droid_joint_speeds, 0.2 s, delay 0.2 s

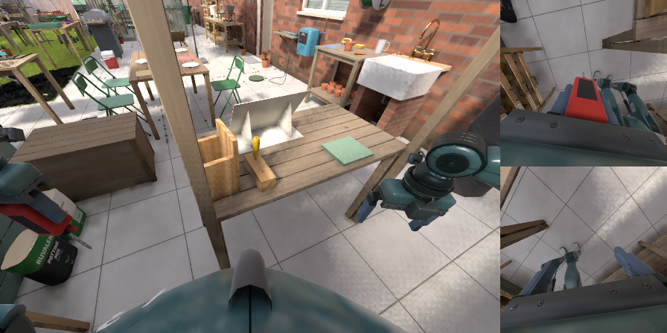R joints 85 82 -91 127 86 -86 56, 333 -332 236, -2 0 -100, -18 -98 0, 110. L joints 112 96 -99 127 -83 101 -148, 296 399 322, -1 -1 -100, 1 -100 1, 42. Torso joints 482. Base. Head 0 44. Camera 112 0 633, 72 0 -70, 0 -100 0

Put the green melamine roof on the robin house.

[0.00, 0.00, 0.00, -0.01, 0.00, 0.00, -0.01, 0.00, 0.00, -0.01, 0.00, 0.00, 0.00, 0.00, 0.01, 0.71, 0.000, 0.004, -0.033, 0.06, 0.00, 0.00]
